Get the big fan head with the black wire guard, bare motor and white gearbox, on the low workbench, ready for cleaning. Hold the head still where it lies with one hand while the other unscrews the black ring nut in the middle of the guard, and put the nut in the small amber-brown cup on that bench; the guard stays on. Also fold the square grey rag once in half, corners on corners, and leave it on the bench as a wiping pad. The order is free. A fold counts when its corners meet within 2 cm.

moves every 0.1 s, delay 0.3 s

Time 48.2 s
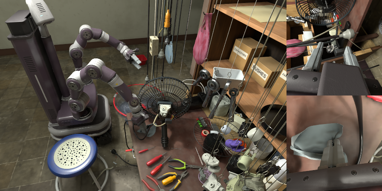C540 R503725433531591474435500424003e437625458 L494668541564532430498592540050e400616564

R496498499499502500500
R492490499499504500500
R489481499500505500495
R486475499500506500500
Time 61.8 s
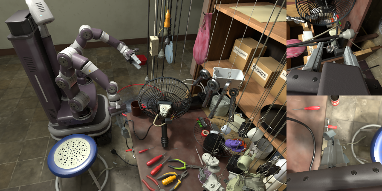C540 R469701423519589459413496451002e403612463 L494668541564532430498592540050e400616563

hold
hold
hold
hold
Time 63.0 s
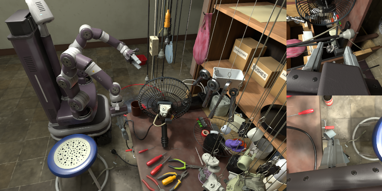C540 R468703422510590458404498473002e409611462 L494668541564532430498592540050e400616564

R500508500502518499500
R503509502502517499500
R508511503502516498500
R517513507502510495500
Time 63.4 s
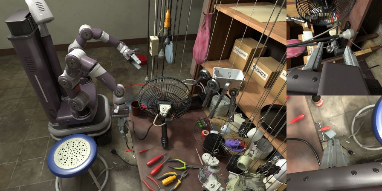C540 R468707422500591459400500498002e415613460 L494668541564532430498592540050e400616564

R524515510502504493500
R528513511503497491500
R528510511506492489500
R526506510507489488500
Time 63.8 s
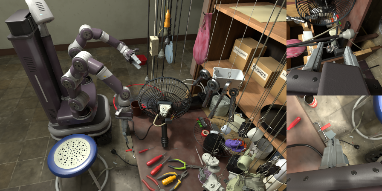C540 R475713425499592462401505514002e424616459 L494668541564532430498592540050e400616564

R522504508507488489500
R513501505504492493500
hold
hold
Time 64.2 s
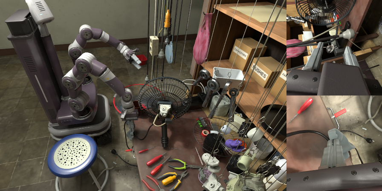C540 R486716429517594471402519502002e426617458 L494668541564532430498592540050e400616564

hold
hold
hold
hold
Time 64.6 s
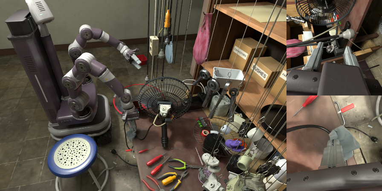C540 R487716429520594473402521500002e425617458 L494668541564532430498592540050e400616564

hold
hold
hold
hold
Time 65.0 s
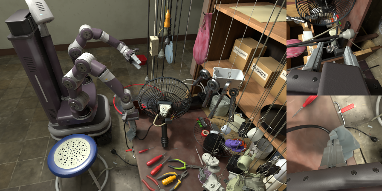C540 R487716429520594473402521500002e425616458 L494668541564532430498592540050e400616564

hold
hold
hold
hold
